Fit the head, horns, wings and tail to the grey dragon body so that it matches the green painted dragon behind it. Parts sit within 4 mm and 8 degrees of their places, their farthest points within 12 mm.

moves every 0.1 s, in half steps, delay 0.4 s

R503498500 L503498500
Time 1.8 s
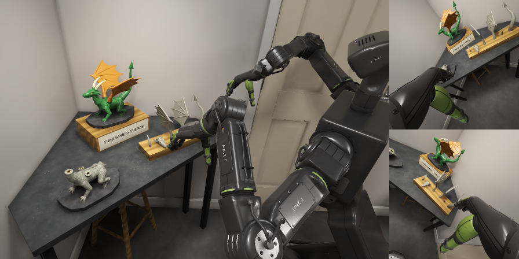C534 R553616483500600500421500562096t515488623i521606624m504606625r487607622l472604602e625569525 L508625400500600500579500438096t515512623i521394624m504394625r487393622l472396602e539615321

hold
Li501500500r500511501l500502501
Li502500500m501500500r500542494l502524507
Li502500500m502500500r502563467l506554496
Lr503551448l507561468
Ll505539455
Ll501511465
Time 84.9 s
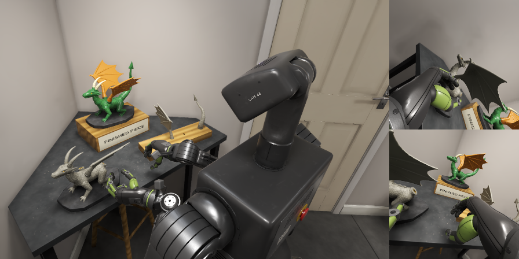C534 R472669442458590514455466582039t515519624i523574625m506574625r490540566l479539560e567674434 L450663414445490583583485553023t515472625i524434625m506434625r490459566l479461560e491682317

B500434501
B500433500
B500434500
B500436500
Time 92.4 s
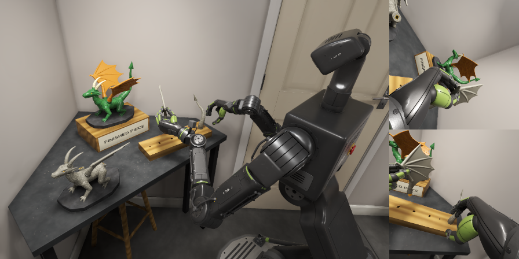C534 R529654504458590514455466582039t515519624i523574625m506574625r490540566l479539560e615670497 L477640491482467593598490516003t515462624i523446625m506443625r490457556l478459551e522670380

L489462475503536500500
L493462474500538497500
L496458477497538494500
L497456481495536491500
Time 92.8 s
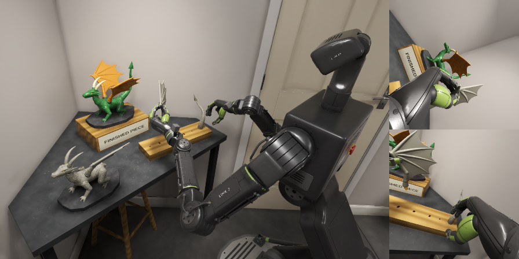C534 R529654504458590514455466582039t515519624i523574625m506574625r490540566l479539560e615670497 L473633487507462592599492488003t515462624i523446625m506444625r490457556l478459551e515663370

L498450486491534490500
L499450487489534488500
L498448489488532487500
L497450494485530486500
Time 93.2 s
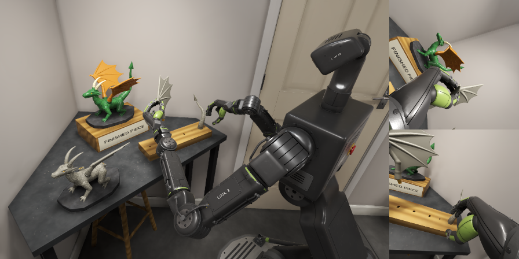C534 R529654504458590514455466582039t515519624i523574625m506574625r490540566l479539560e615670497 L472626482531462587592487462003t515462624i523446625m506444625r490457556l478459551e510656363

L496446496484530485500
L497446497484530482500
L497446500484528482500
L496444501485526484500
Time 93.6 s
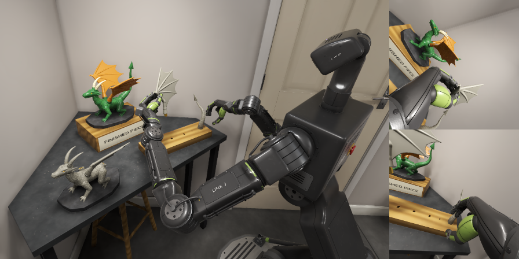C534 R529654504458590514455466582039t515519624i523574625m506574625r490540566l479539560e615670497 L472616479548466581578474443003t515462624i523446625m506444625r490457556l478459551e501641359

L494440500488520487500
L496440498491514490500t501485495i498508497m500509496
L500462497496508496500
L501484499
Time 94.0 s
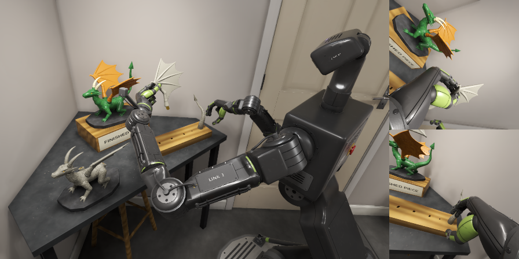C534 R529654504458590514455466582039t515519624i523574625m506574625r490540566l479539560e615670497 L471605479560469574561458433003t515462623i523446625m506444625r490457556l478459551e495630363

L503496500
hold
hold
hold
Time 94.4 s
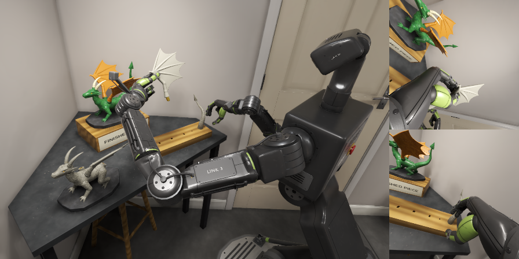C534 R529654504458590514455466582039t515519624i523574625m506574625r490540566l479539560e615670497 L470597479564469571554452431003t514462624i523446625m506444625r490457556l478459551e493625366

L506496500
L507496502
hold
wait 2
B500502500
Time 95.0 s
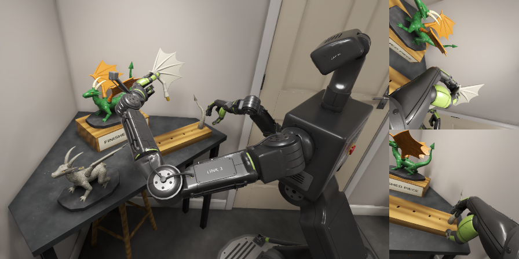C534 R529654504458590514455466582039t515519624i523574625m506574625r490540566l479539560e615670497 L470597479564469571554452431003t514462624i523446625m506444625r490457556l478459551e493625366

B501508500
B503516500
B505525500
B507533500
B508541500
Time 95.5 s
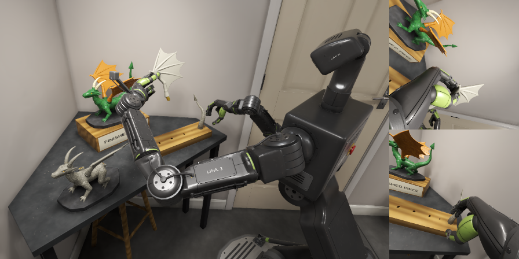C534 R529654504458590514455466582039t515519624i523574625m506574625r490540566l479539560e614670496 L470597479564469571554452431003t514462624i523446625m506444625r490457556l478459551e492625365

B509547501
B510552501
B511556500
B512558500
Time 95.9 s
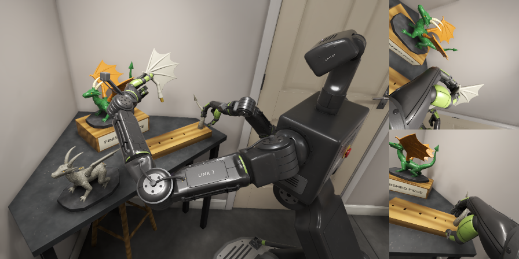C534 R520654497457589514455466582039t515519624i523574625m506574625r490540566l479539560e603670488 L461597472564469571554452431003t514462624i523446625m506444625r490457556l478459551e480625357

B512560500
B512560501
B511560500
B511557500
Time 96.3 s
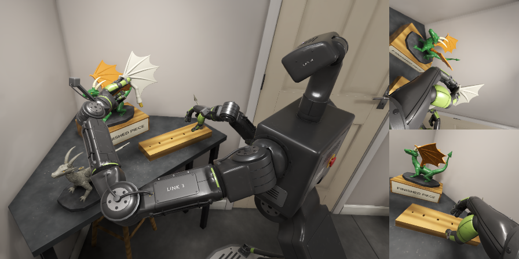C534 R500654483458590514455466582039t515519624i523574625m506574625r490540566l479539560e584670475 L441597458563469571554452431003t514462624i523446625m506444625r490457556l478459551e461625343

L507496502500500500500 B510553500
B510548501
B508543501
B507537500
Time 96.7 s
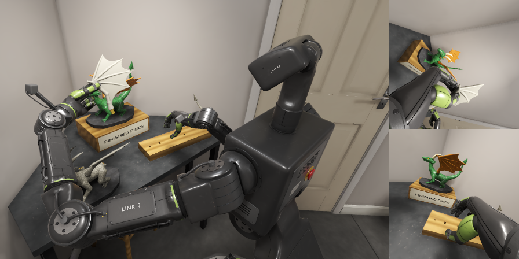C534 R479654467458590514454466582039t515519624i523574625m506574625r490540566l479539560e562670459 L420597442563469571554452431003t514462624i523446625m506444625r490457556l478459551e440625328

B505528500
B504520500
B502511500
hold
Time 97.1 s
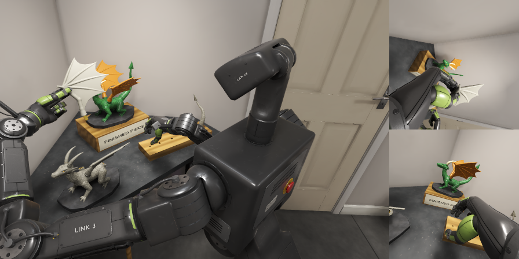C534 R462654455458590514454466582039t515519624i523574625m506574625r490540566l479539560e547670448 L403597430563469571554452431003t514462624i523446625m506444625r490457556l478459551e424625316

hold
hold
hold
hold
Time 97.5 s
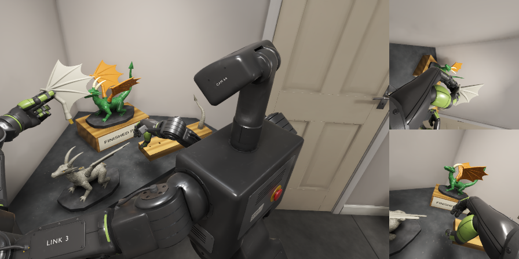C534 R456654451458590514454466582039t515519624i523574625m506574625r490540566l479539560e543670445 L397597426563469571554452431003t514462624i523446625m506444625r490457556l478459551e420625313

R481502506499500499500 L495514510500498500500
R464508516495500497500 L493532525497496500500
R445514525488498495500e468472521 L488554535492492500500
R429516529481496493500e461452540 L484570536486486499500
